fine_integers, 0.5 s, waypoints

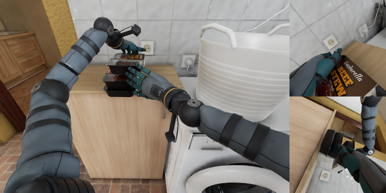R 441 347 80, 79 57 -21, -54 82 21, 29, tips 55 104 74, 27 143 97, 4 153 103, -18 146 96, -40 123 85. L 494 532 100, 28 -1 -96, -82 -52 -23, 0, tips 65 -96 80, 23 -81 105, 5 -84 111, -13 -79 106, -32 -69 91. Camera 117 69 302, 58 60 -55, 72 -70 0
44063,34678,8019,-3717,17857,6031,2907,5514,10391,7416,2697,14324,9714,361,15271,10263,-1778,14595,9599,-4022,12270,8540,49421,53250,10044,-26033,14724,-3756,0,6472,-9572,7973,2317,-8074,10517,480,-8420,11112,-1291,-7873,10587,-3184,-6925,9101

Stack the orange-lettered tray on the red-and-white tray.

42156,37188,7900,-3391,18078,5740,2805,5513,10391,7419,2703,14322,9718,368,15009,10450,-2079,13800,10399,-4029,12271,8537,46906,55508,10299,-25956,14662,-3740,0,6418,-9624,7974,2328,-7774,10338,491,-8364,11142,-1288,-7859,10582,-3100,-6510,8937
